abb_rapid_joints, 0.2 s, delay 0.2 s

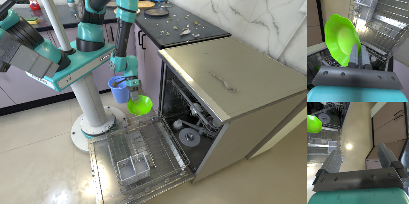R joints 14 5 111 40 28 55, 538 -383 935, 69 37 -62, 72 -42 55, 94. L joints -25 63 126 12 -33 66, 490 -27 525, 40 -38 -84, -72 44 -54, 6. Camera 881 -514 1128, -34 61 -72, 86 50 2
T_ROB_R: MoveAbsJ [13.9,5.2,111.1,40.4,27.6,54.7], vmax, fine, tool0;
T_ROB_R: g_MoveTo 94.0;
T_ROB_L: MoveAbsJ [-24.8,62.8,126.2,11.5,-32.6,66.5], vmax, fine, tool0;
T_ROB_L: g_MoveTo 5.9;

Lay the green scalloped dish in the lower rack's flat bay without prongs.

T_ROB_R: MoveAbsJ [14.0,5.2,111.1,40.4,27.7,54.7], vmax, fine, tool0;
T_ROB_L: MoveAbsJ [-22.0,75.4,121.3,-3.9,-36.1,66.7], vmax, fine, tool0;
T_ROB_L: g_MoveTo 0.4;
